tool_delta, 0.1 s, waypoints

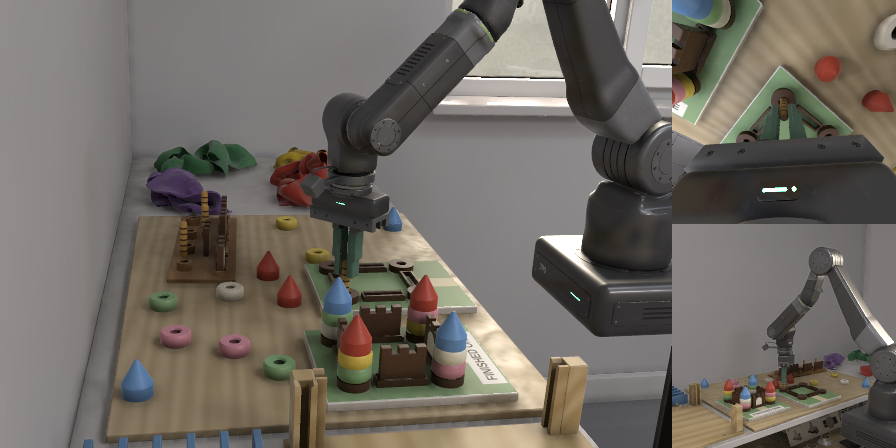R 36 442 1157, 0 100 0, -83 0 56, 12. Base. Camera 1339, 1 31 95, 100 -4 0

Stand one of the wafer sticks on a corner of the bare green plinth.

R500500502500500501510 B500500500
